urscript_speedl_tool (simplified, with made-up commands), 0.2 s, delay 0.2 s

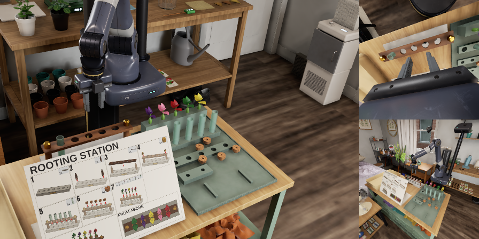R -218 811 1196, -1 100 1, 84 0 54, 39. Base. Camera 1019, 5 58 82, 100 -8 0

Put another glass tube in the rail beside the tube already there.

speedl(in_tool([-0.050, 0.225, 0.024, 0.00, 0.00, 0.00]), a=5)
rq_move(165)
set_base([0.000, 0.000, 0.00])
